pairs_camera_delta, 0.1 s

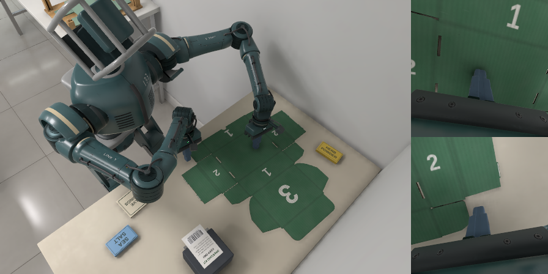R -70 80 1178, 3 73 69, -80 43 -42, 0. L 206 34 1236, -3 74 67, -80 39 -46, 0. Base. Camera 1046, 3 -57 -82

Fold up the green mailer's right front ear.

R: position x=+8 y=+4 z=+16 rotation rx=+0.0 ry=-0.3 rz=-0.4 grip=+1 | L: position x=+0 y=+5 z=+7 rotation rx=+0.1 ry=-0.1 rz=+0.1 grip=+1 | base forward=+0 left=+0 turn_left=+0.0
